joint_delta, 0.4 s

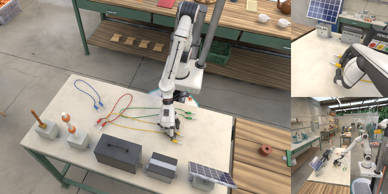R joints 6 7 135 -78 -23 106, 572 77 868, 5 42 -91, 99 -10 0, 12, tips 24 43 155, 25 90 156, 9 62 105, -14 57 94, -30 56 85. Torso joints 459. Base. Camera 1211 27 1985, -60 -14 -79, -26 96 3

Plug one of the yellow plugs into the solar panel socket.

R501510510552495446499t500500500i500500500m500500500r500501500l500500500
